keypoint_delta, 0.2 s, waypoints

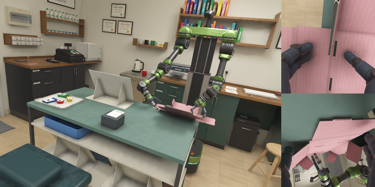R 229 547 1482, 79 61 5, 6 -16 99, 126, tips 0 -75 145, 12 74 147, -12 74 147. L 550 558 1357, -6 97 -24, -91 4 41, 59, tips 0 38 144, 12 -36 146, -12 -40 146. Base. Camera 1439, 4 29 96, 99 -12 0

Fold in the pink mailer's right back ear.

R525474499517488511499486511t500499500i500501500m500500500 L501514501507500497499499501t500500501i500500500m500504501 B500500500
